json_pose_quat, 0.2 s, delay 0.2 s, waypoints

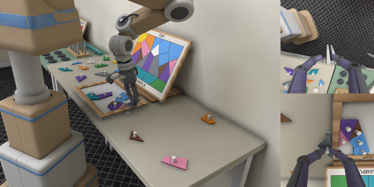R 208 -326 64, 17 -12 -98, 56 83 0, 6, tips 0 -12 146, 0 11 146. L 271 410 171, -1 0 -100, 26 97 0, 25, tips 0 21 146, 0 -21 146. Base. Camera -551 -731 528, 80 39 -45, 45 -89 2
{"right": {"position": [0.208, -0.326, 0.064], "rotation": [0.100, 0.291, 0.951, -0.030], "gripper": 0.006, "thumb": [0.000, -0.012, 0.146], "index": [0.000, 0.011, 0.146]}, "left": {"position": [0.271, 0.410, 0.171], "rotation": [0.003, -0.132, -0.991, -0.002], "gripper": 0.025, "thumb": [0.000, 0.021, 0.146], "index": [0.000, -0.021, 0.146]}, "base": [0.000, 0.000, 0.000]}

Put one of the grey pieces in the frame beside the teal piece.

{"right": {"position": [0.219, -0.229, 0.067], "rotation": [0.092, 0.436, 0.894, -0.049], "gripper": 0.000, "thumb": [0.000, -0.011, 0.146], "index": [0.000, 0.008, 0.145]}, "left": {"position": [0.270, 0.412, 0.171], "rotation": [0.003, -0.134, -0.991, -0.001], "index": [0.000, -0.021, 0.147]}}
